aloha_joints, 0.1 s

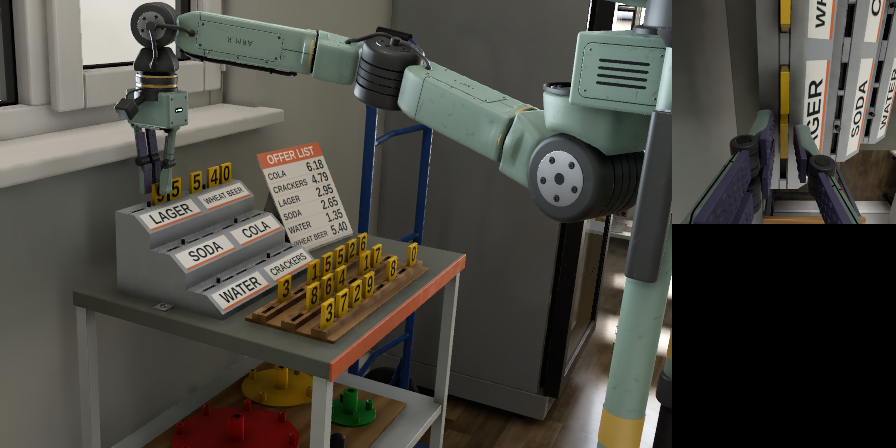R joints 16 104 -91 55 -78 97 -61, 869 134 170, 0 0 -100, -99 -17 0, 16. Torso joints 619. Base. Camera -98 968 485, 57 -77 -28, -80 -60 5
[0.283, 1.813, -1.587, 0.954, -1.360, 1.699, -1.060, 0.13, 0.619, 0.000, 0.000, 0.000]

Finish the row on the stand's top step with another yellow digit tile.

[0.284, 1.840, -1.574, 0.941, -1.348, 1.728, -1.069, 0.13, 0.619, 0.000, 0.000, 0.000]
